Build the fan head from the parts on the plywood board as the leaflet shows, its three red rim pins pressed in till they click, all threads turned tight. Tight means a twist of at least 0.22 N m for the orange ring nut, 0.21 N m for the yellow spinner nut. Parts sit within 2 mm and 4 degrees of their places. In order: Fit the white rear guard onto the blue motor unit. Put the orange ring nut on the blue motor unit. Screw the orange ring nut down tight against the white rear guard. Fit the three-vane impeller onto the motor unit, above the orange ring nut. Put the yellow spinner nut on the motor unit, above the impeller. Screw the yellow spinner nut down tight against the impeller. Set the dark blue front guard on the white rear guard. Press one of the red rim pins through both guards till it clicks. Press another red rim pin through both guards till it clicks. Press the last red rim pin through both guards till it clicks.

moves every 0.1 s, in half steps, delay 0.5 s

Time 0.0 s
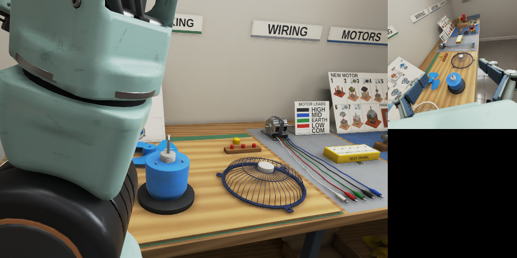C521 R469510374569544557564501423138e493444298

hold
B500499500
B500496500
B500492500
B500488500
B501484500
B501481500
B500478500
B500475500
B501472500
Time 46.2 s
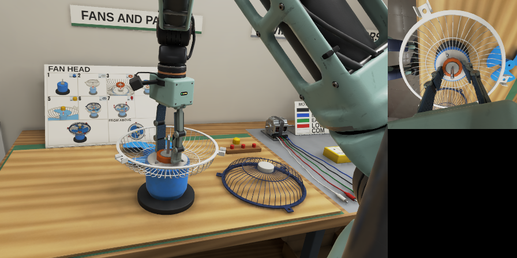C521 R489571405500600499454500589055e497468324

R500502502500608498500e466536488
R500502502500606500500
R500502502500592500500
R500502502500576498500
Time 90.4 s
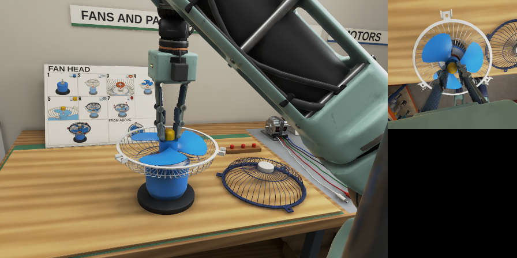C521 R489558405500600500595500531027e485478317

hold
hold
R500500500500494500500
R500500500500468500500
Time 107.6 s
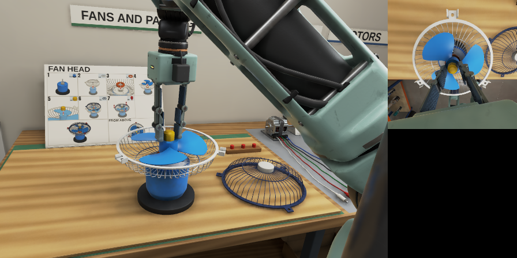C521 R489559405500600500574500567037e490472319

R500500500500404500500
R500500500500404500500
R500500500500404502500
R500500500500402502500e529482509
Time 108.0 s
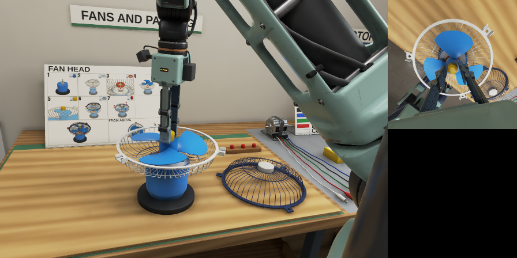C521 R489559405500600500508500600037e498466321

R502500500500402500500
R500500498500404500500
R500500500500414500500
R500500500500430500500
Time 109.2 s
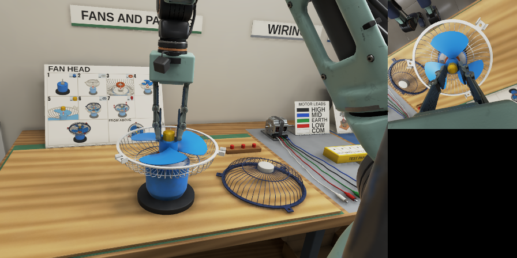C521 R489559405500600499400500492037e512457327

hold
hold
hold
R500500500500526500500e488506493
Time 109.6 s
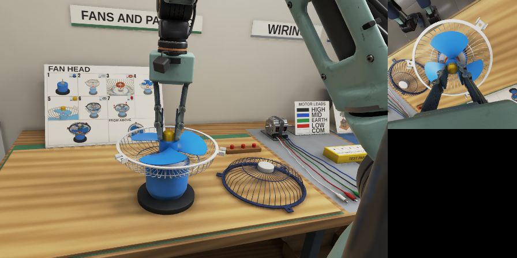C521 R489559405500600499400500493027e512457327

R500500500500554500500
R500500500500574500500
R500500500500584500500
R500500500500588500500e472514488
R500500500500588500500
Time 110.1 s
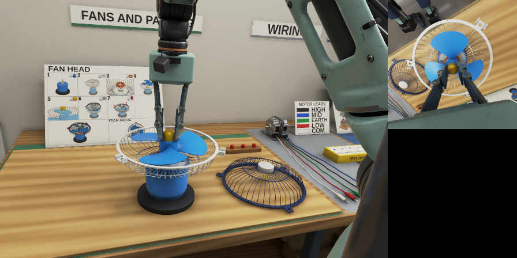C521 R489559405500600499400500495026e511458326

R500500500500590500500
R500500500500586500500
R500500500500578500500e471520491
R500500500500566498500
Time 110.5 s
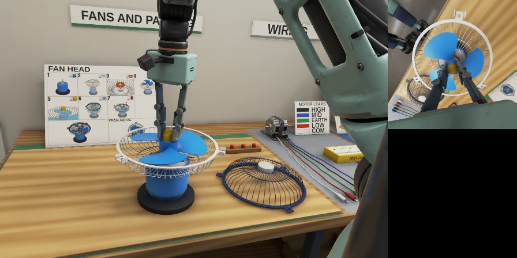C521 R489559405500600500414500551026e506460324

R500500500500546498500
R502500500500530500500
R502500500498524500500
R500500500498522500500
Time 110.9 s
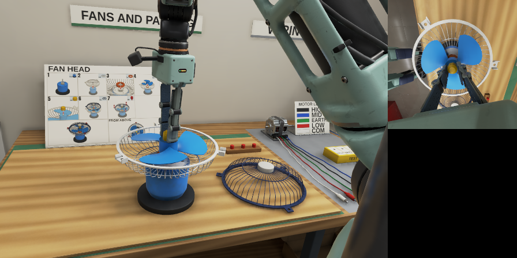C521 R489559405499600500463500593026e500464321

R500500500500522500500
R500500500500522500500
R500500500498522500500
R502500500498524500500
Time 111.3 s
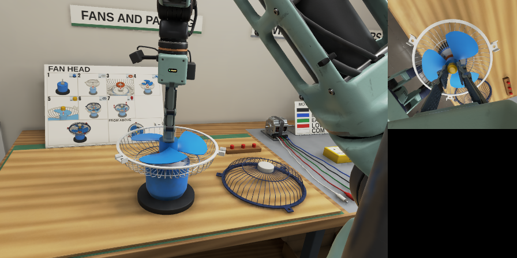C521 R489559405500600500495500600026e497466320

R500500500500524500500
R500500500500522500500
R500500500500518500500e487510499
R500500500500494500500
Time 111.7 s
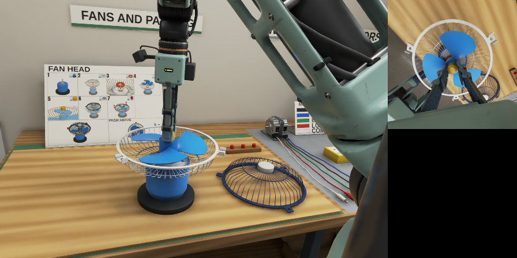C521 R489559405500600500512500599026e496467320

hold
hold
hold
hold
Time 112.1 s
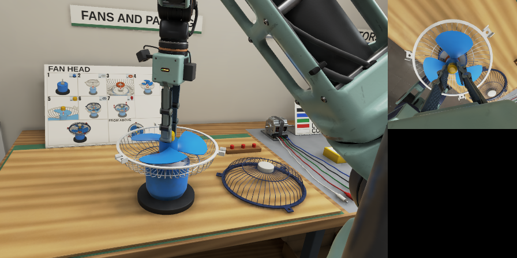C521 R489559405499600500527500596026e494468319

R500500500500504500500
R500500500500508500500
R500500500500514500500
R500500500500514500500
R500500500500510500500
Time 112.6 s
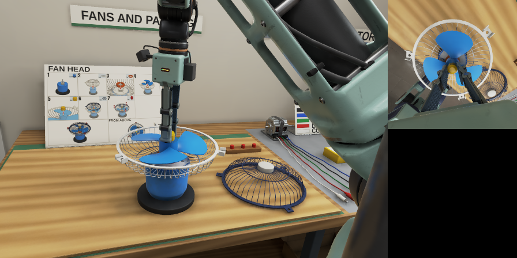C521 R489559405499600500524500597026e495468319

hold
hold
R500500500500504500510
hold
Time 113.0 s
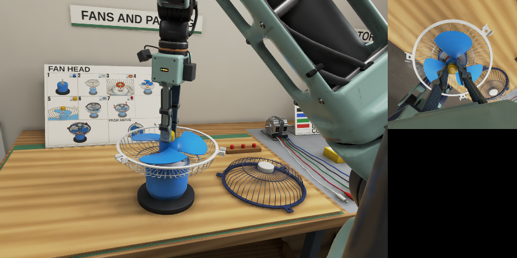C521 R489559405499600500530500596026e494468319

hold
hold
hold
hold
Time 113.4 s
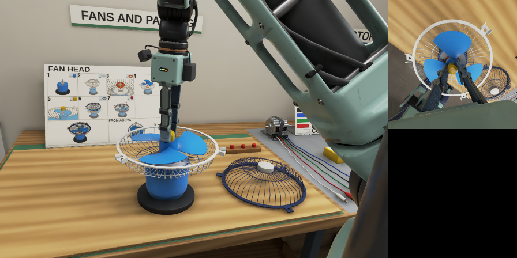C521 R489559405499600500531500595028e494468319

R500480500
R504460501500496500500
R523458503504482499500
R547470507509464496531
R573484513515446494500
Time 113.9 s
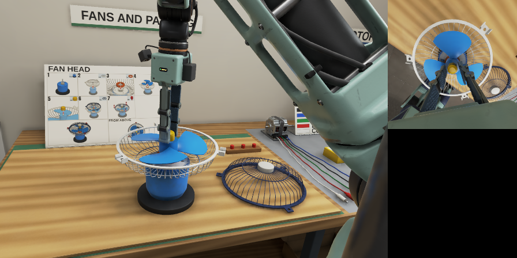C521 R489559405499600500532500595037e494468319

R591496517519432493500
R597506518520426491500
R597512518522426489500
R594518516521428487500
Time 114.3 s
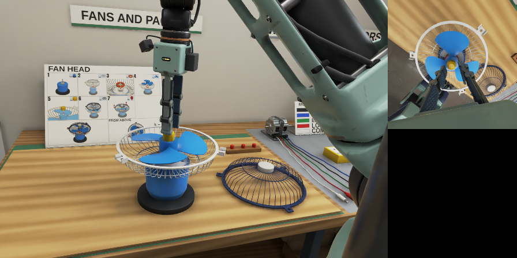C521 R492552406500600503523497597037e499463317

R593524517521428485500
R593530517520428481500
R590534515521430476500
R578534514519438477500
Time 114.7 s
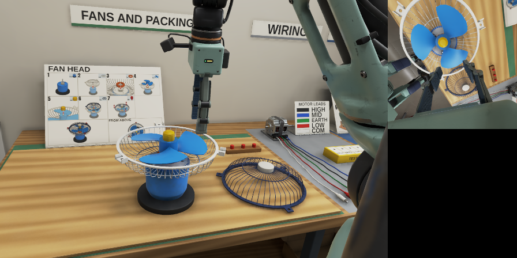C521 R512551409500599517472484595068e516452314

R567534513518446479500
R559530513516454482500
R550528511513460485500
R541524509511466485500e515502519
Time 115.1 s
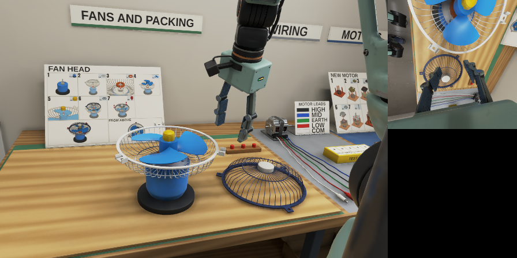C521 R533557413499595532425478562068e535445315

R537522508511468487500e513504519
R537522508509470487500
R537524509509472487500
R533526510509472487500
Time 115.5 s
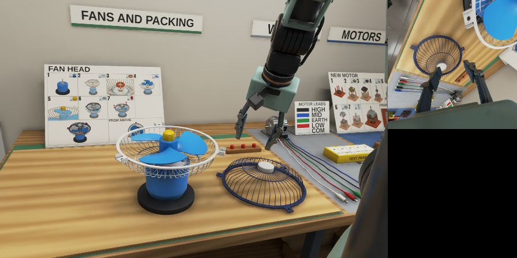C521 R547564415497590543404485525068e544444319

R531526511508474490500
R520526514507484494500
R509528518503492497500
R501520512
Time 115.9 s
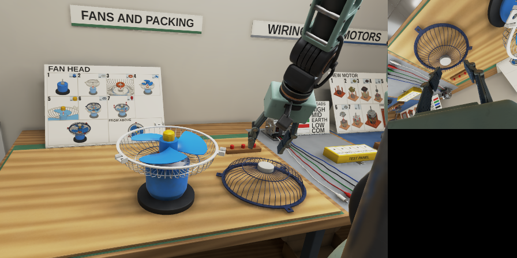C521 R555569417495587549400493501068e548445324

R499506504
hold
R500500500
hold
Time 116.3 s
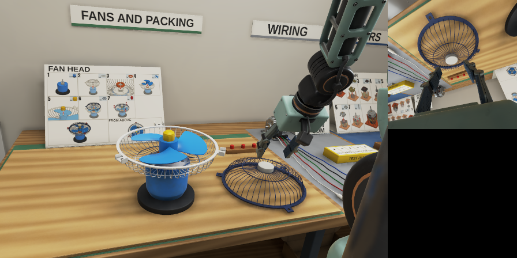C521 R560576419492585552401499486068e551447332

hold
R499510506
R497522513
R496530519
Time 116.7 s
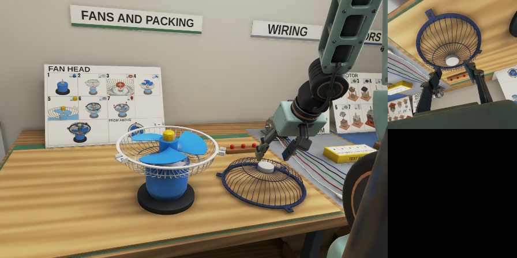C521 R560577421492585552401500485068e551447333

R495532522
R496530519
R497524515
R500514508
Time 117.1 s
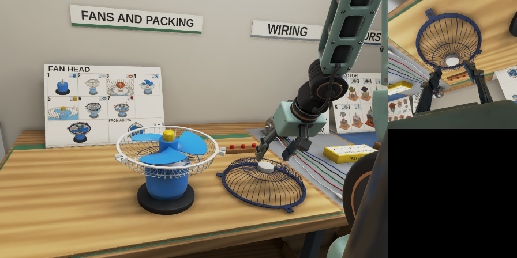C521 R560579421492585552401500485068e550449337

hold
R500500500
R500498500500500500460
R500500500500500500460
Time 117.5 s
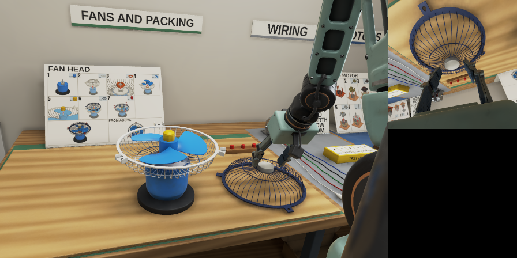C521 R559586426492585552401500485068e547453345

R500500500500500500460
R500500500500500500460
R500500500500500500460
R500500500500500500490
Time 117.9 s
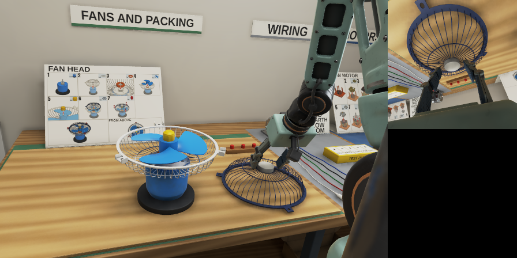C521 R559587427492585552401500485067e547453346

R500500500500500498490
R500500500500500498490
hold
hold
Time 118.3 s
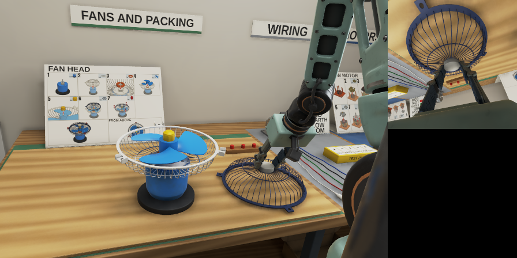C521 R559587427492585552401500485044e547453346

hold
hold
R500476500500500500500
R500452500500498500500
R500432500502492500500e517472444
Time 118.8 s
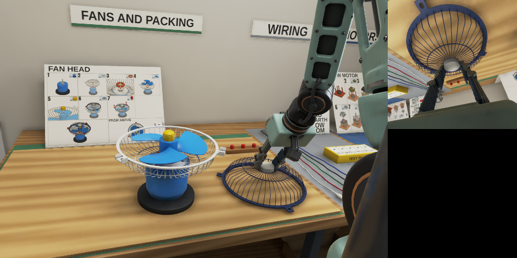C521 R559587427492585552401500485044e547453346

R500426500502488500500e507476443
R497414503500482500500e508476438
R498400500500478500500
R498396499500474500500
R493394498500472500500
